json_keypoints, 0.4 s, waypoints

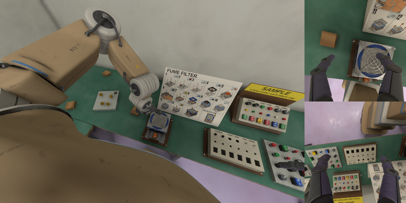R 271 -365 312, 0 1 -100, 0 100 1, 126, tips 0 -74 146, 0 74 147. L 327 186 118, 29 4 -95, 37 -93 7, 108, tips 0 62 146, 0 -62 147. Base. Head 28 55. Camera 80 31 650, 50 27 -82, 47 -88 0
{"right": {"points": [270.8, -365.5, 431.9, 271.0, -437.9, 311.5, 270.9, -291.8, 312.3], "thumb": [0.0, -74.4, 146.1], "index": [0.0, 73.7, 146.7]}, "left": {"points": [291.4, 181.0, 233.0, 350.3, 127.0, 122.9, 303.1, 245.6, 113.9], "thumb": [0.0, 62.5, 146.1], "index": [0.0, -62.0, 147.2]}, "base": [0.0, 0.0, 0.000], "head": [0.490, 0.959]}

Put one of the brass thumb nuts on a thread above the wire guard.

{"right": {"points": [270.6, -364.3, 432.3, 270.8, -436.9, 312.0, 270.7, -290.8, 312.5], "index": [0.0, 73.6, 146.8]}, "left": {"points": [303.4, 310.5, 228.0, 365.0, 280.0, 117.3, 291.8, 349.2, 104.1], "thumb": [0.0, 52.1, 145.8], "index": [0.0, -44.0, 146.5]}, "base": [0.0, -0.1, 0.000]}
